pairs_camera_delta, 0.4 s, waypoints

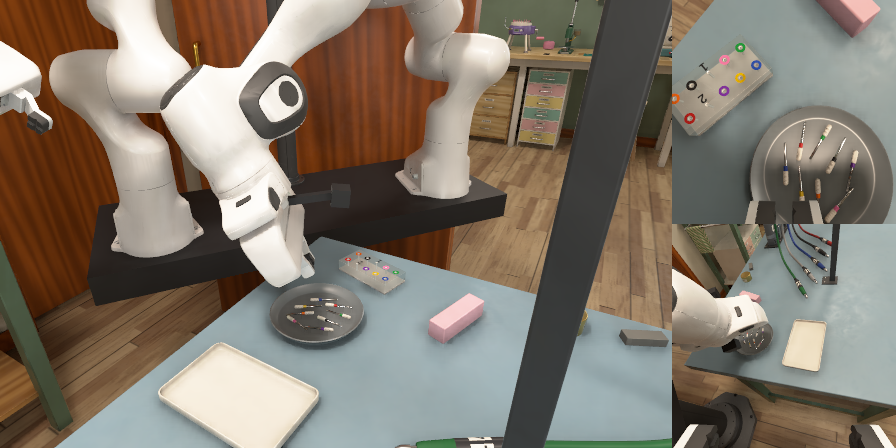R -335 -83 446, 81 56 16, -27 60 -75, 80. L -42 55 631, 49 77 41, 4 45 -89, 10. Camera 404, -1 -89 -45

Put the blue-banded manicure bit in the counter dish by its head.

R: position x=+0 y=+0 z=+0 | L: position x=-17 y=-50 z=-27 rotation rx=-0.1 ry=-3.4 rz=+7.0 grip=+70
